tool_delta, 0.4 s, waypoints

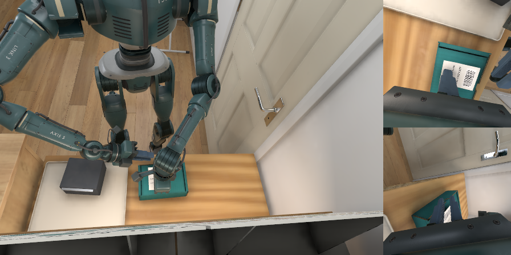R -34 789 369, 86 48 18, 47 -88 10, 14. L 6 805 268, -11 99 -2, -13 1 99, 0. Base. Camera 875, 14 83 54, 99 -16 0

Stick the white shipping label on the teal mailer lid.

R501482524528491506500 L499499504500500500500 B500500500
